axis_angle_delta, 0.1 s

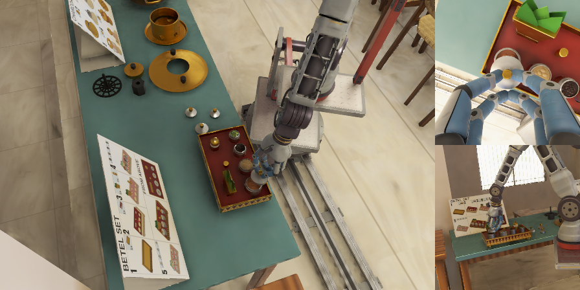R 748 -156 123, 22 -18 -96, -63 -78 0, 9, tips 18 -12 146, 18 12 146, -18 6 144, -18 -4 144. Base. Camera 1305 -248 1105, -53 -6 -84, -17 99 3

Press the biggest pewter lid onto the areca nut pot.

position: 1.5 -1.2 -1.0; gripper: 0.0; thumb: 0.0 1.8 -0.9; index: -0.2 -2.5 -1.3; middle: 0.0 -1.7 -0.9; ring: 0.0 1.7 -0.9
base: 0.0 0.0 0.0
